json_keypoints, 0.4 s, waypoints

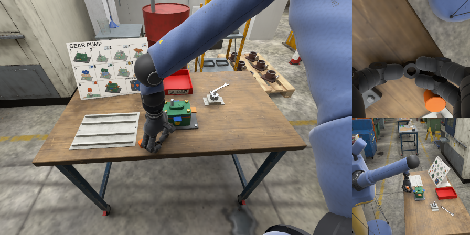R 567 -36 4, 0 0 -100, -66 75 0, 16, tips 0 -22 158, 15 16 160, -15 17 160. Base. Head -12 45. Camera 136 -21 589, 69 -15 -71, -21 -98 0
{"arm": {"points": [566.7, -35.9, 124.4, 578.6, -49.2, 4.3, 554.5, -21.9, 4.4], "thumb": [0.0, -22.4, 158.1], "index": [15.2, 16.2, 159.7], "middle": [-15.2, 16.8, 159.7]}, "base": [0.0, 0.0, 0.000], "head": [-0.213, 0.779]}

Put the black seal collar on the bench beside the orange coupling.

{"arm": {"points": [566.8, -35.6, 122.2, 581.0, -51.5, 2.2, 552.3, -19.0, 2.3], "thumb": [0.0, -26.7, 157.6], "index": [15.2, 20.4, 159.6], "middle": [-15.2, 20.7, 159.5]}, "base": [0.0, 0.2, 0.000]}
